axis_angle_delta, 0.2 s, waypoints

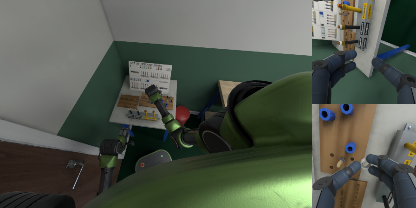R 572 -180 137, 2 -1 -100, -97 23 -2, 10, tips 0 -14 145, 12 13 147, -12 14 147. L 350 93 194, 67 -33 -66, -60 29 -75, 26, tips 0 22 145, 12 -21 147, -12 -21 147. Base. Head -22 60. Camera 94 -25 924, 46 -19 -86, -38 -92 0

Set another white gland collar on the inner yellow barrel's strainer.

right position: -4.5 4.6 3.2; rotation: 0.10 -0.03 0.99 4.5; gripper: 0.0; thumb: 0.0 0.3 -0.1; index: 0.0 0.0 -0.1; middle: 0.0 -0.2 -0.1
left position: 0.0 0.0 0.0; gripper: 2.6; thumb: 0.0 0.0 0.0; index: 0.0 0.0 0.0; middle: 0.0 0.0 0.0
base: 0.0 0.0 0.0
head: 0.2 -0.1
